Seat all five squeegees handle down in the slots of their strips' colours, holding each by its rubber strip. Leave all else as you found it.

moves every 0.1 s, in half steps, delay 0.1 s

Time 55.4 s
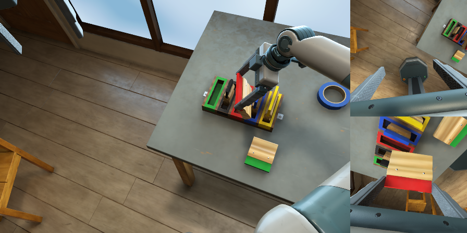C562 R528705377450586509482499402119e599624297 L420610357500600500598500521128e362545294

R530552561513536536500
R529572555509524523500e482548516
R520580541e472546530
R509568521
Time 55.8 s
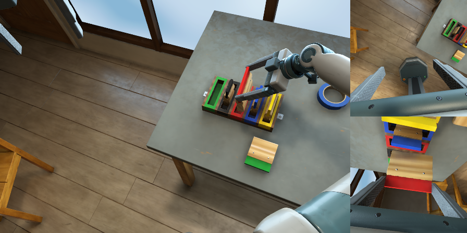C562 R534713388435571527460499408119e600630294 L420610357500600500598500521128e362545294

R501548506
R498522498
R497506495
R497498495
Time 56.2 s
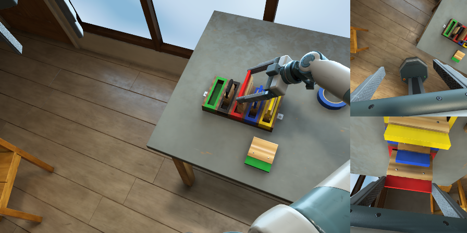C562 R536723392435570529459499409119e597635298 L420610358500600500598500521128e362545294

hold
hold
R498492498502500502500
R498488498503500505500
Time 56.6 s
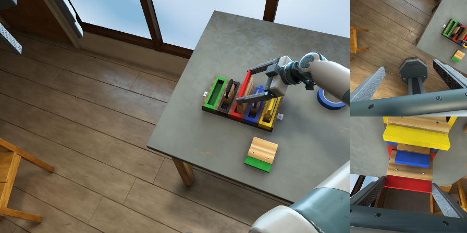C562 R535723391435571529459499409119e596636298 L420610357500600500598500521128e362545294

R496490497507500511500
R496494497508502513500
R496500499508502513500
R498502500507502509500
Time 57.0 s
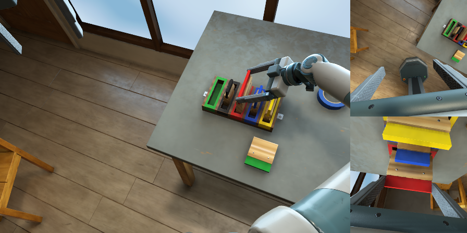C562 R535723391432566531459500409119e597637297 L420610357500600500598500521128e362545294

hold
hold
R498496498
hold
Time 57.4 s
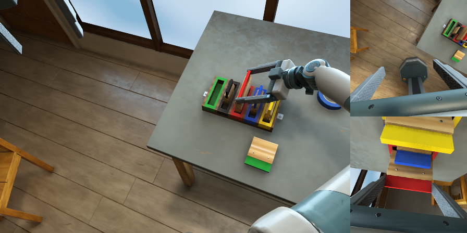C562 R535723392429563533458501409119e597639296 L420610358500600500598500521128e362545294

hold
R498498498
R498504498500500502500
R499508496
R501510496
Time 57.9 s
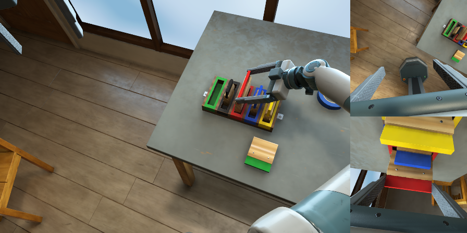C562 R535724392429562533458500409119e597639296 L420610357500600500598500521128e362545294

R501510496
R499510496e491518505
R498510498e489522505
R498510498e489522505
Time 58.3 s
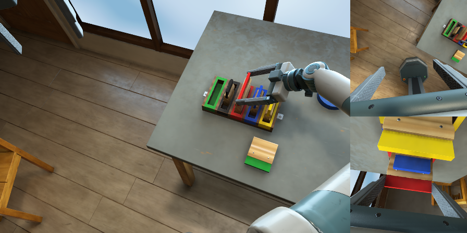C562 R535727392429562533458500409119e596641296 L420610357500600500598500521128e362545294

R498510498e491518505
R499510496e491518505
R498508498
R498508498
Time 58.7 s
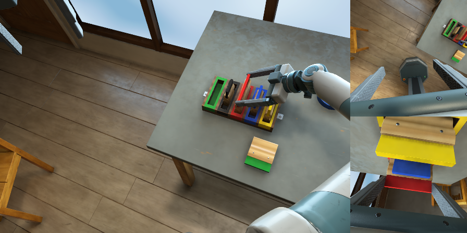C562 R535729392429562533458500409119e595644296 L420610358500600500598500521128e362545294

R499510496
R498510498
R498510498
R498510498
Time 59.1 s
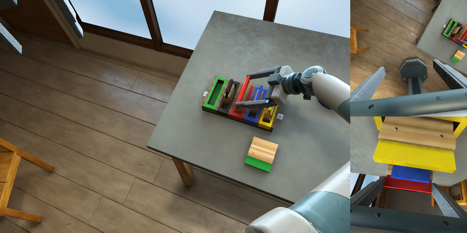C562 R535732392429562533458500409119e594646296 L420610357500600500598500521128e362545294

R498508498
R499504496
hold
hold
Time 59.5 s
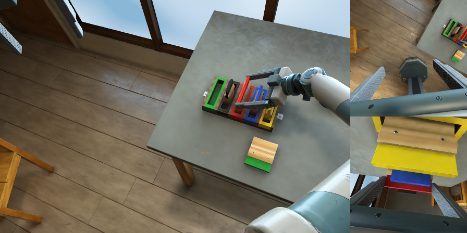C562 R535733392429562533458500409119e593647296 L420610357500600500598500521128e362545294

R499502496500500498510
hold
hold
hold
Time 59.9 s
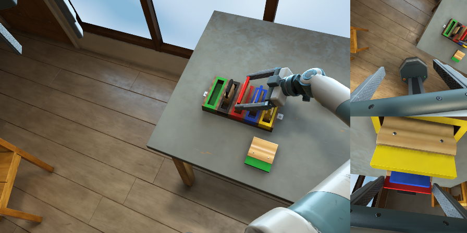C562 R535734392429562533458500409128e593647296 L420610358500600500598500521128e362545294

R500494498
R505488497
R509480493
R516472490
R516466488498498500500
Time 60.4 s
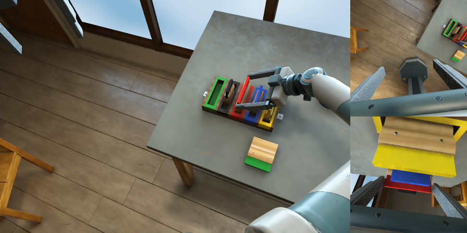C562 R536732391429562533458501409128e594646296 L420610357500600500598500521128e362545294

R512464490498496498500
R504464488497492494500
R498462486494482485500
R499460478491472475500
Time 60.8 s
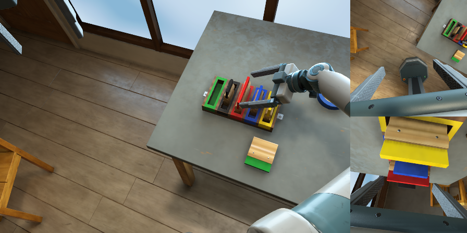C562 R538727390429564531460500408128e596643294 L420610357500600500598500521128e362545294

R501460466489462462500
R504468454488456454486
R506474444491452450500
R507484434495450451500
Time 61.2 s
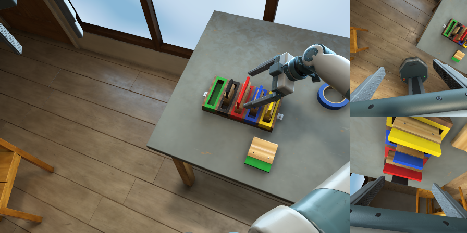C562 R538721385439578514479501402114e596635298 L420610358500600500598500521128e362545294

R506494426499450449500
R505504418501450450500
R506512414505452450500
R506520412507452452500
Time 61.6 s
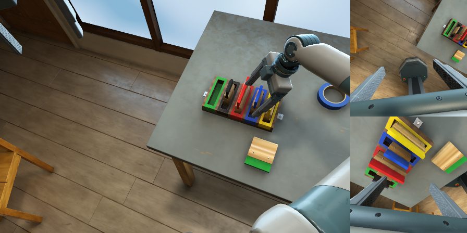C562 R540720373464593498509501400114e597630300 L420610357500600500598500521128e362545294

R506526412511452453500
R506532412514454456500
R506538412518454458500
R506544414522454459500
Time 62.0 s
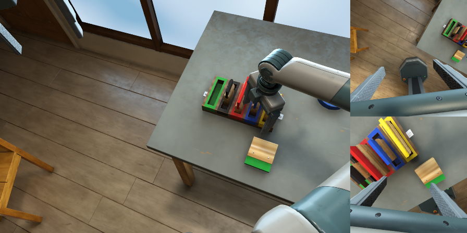C562 R541724358493600497538500408114e598628298 L420610357500600500598500521128e362545294

R505548418524454461500
R505550422528454461500
R504550428529454464500
R503550434533454466500
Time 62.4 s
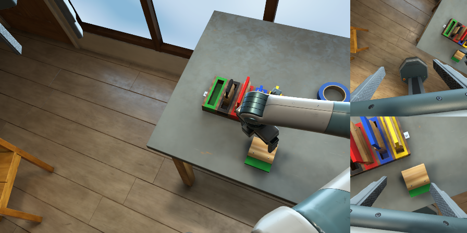C562 R543733343517598513562500422114e599632295 L420610357500600500598500521128e362545294

R502550442535452469500e488552496
R501546452536454473500e489554492
R499540464533460478500e489550492
R498532473529468484500
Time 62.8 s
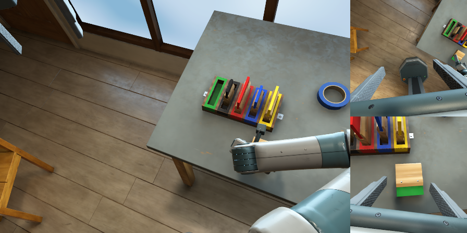C562 R543742332528588539582500443114e597641294 L420610357500600500598500521128e362545294

R499524482522478489500
R500518488513486494500
hold
R498502498
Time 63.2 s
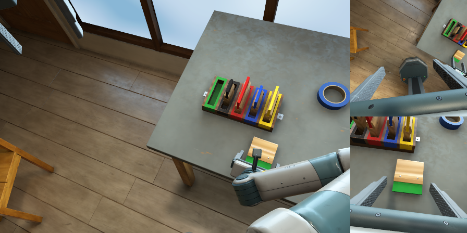C562 R543748329527579555590500457114e596648292 L420610357500600500598500521128e362545294

hold
hold
hold
R500506498
R500514498
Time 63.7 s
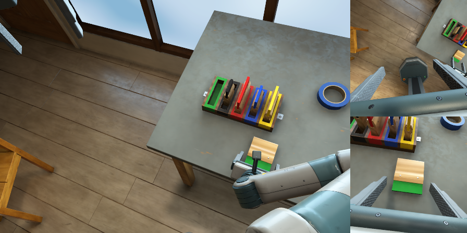C562 R543748329526579556591500458114e596648292 L420610357500600500598500521128e362545294

R498526498
R498532498
R498532498
R498528498
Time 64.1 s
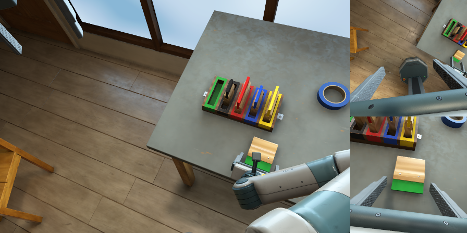C562 R543752329526579556590500457114e595650293 L420610357500600500598500521128e362545294

R498518498
R498510498
hold
R498500498
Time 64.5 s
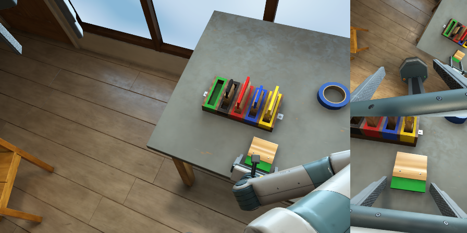C562 R543757329526579556591500457114e593653293 L420610357500600500598500521128e362545294

hold
R498498498500500500460
R498498498500500500460
R498498498500500500461
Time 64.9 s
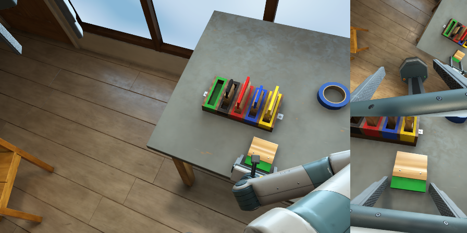C562 R543757329526579556591500457093e593653293 L420610357500600500598500521128e362545294

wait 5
R500498498
hold
hold
R500490500498502502500
R497478504494506503500
R494460511487516508500
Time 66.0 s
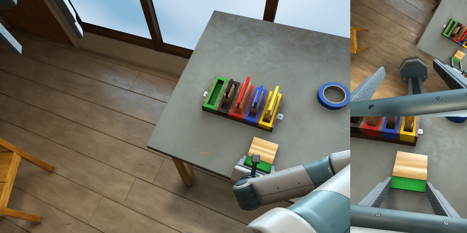C562 R543756329526579555590500457089e593652293 L420610357500600500598500521128e362545294

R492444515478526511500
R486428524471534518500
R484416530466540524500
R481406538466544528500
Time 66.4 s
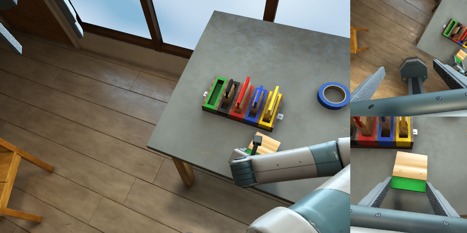C562 R542747332527588539582500443089e595645295 L420610357500600500598500521128e362545294

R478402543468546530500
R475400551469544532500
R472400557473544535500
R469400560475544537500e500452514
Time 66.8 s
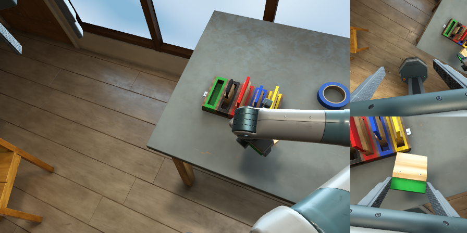C562 R539730340516598513563500423089e598633296 L420610358500600500598500521128e362545294

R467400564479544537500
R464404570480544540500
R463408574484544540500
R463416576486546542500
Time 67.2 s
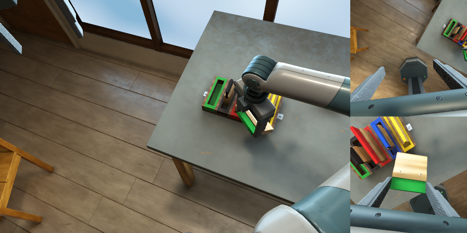C562 R533714352494600497540500408089e598626298 L420610357500600500598500521128e362545294

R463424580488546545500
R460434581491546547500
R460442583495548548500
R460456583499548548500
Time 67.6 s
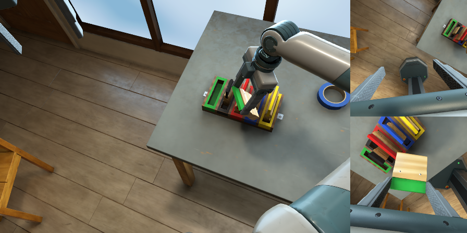C562 R527701367466594495513500401089e597624300 L420610358500600500598500521128e362545294

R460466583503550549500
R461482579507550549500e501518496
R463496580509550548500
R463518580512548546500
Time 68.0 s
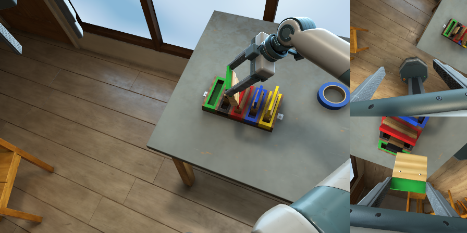C562 R520696380442581508486500401089e597627299 L420610358500600500598500521128e362545294

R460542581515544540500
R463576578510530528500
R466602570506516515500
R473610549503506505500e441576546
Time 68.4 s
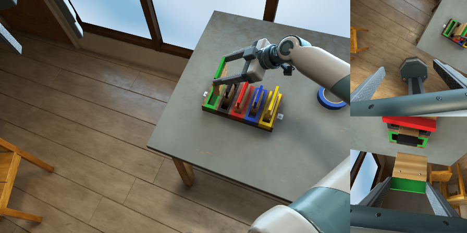C562 R513704397428563531460500408089e595635300 L420610357500600500598500521128e362545294

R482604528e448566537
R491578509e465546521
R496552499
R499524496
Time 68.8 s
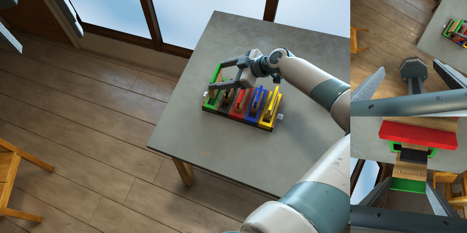C562 R511722403428561533459500409089e587646306 L420610358500600500598500521128e362545294

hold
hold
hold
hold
